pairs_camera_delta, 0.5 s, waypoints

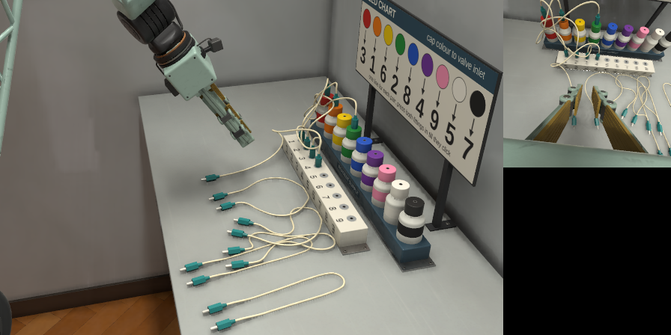R -23 -80 1317, 54 65 53, 19 53 -83, 27. Base. Camera 1630, -1 -84 -54

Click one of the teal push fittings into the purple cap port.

position x=-103 y=+25 z=+19 rotation rx=-5.8 ry=-16.2 rz=+28.5 | base forward=+0 left=+0 turn_left=+0.0
